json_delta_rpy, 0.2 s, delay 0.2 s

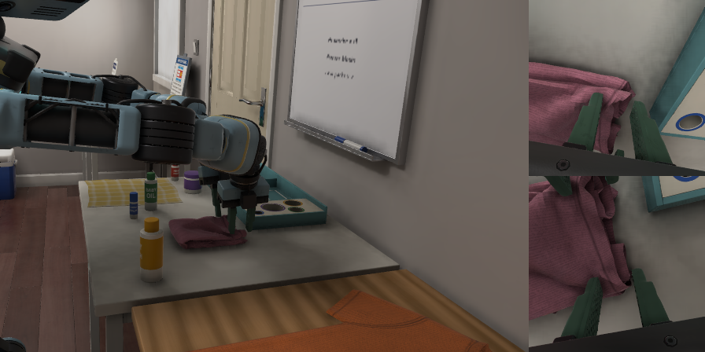R 630 -47 819, 6 20 -98, 100 0 6, 32. L 626 56 824, 7 -28 -96, 100 0 8, 30. Base. Camera 248 -1067 1248, 38 89 -26, 93 -37 7

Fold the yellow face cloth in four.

{"right": {"position": {"x": 5.8, "y": -0.4, "z": -0.1}, "rotation": {"roll": 0.4, "pitch": -1.0, "yaw": 0.0}}, "left": {"position": {"x": 5.2, "y": 0.7, "z": 0.7}, "rotation": {"roll": 0.4, "pitch": -1.0, "yaw": -0.1}}}
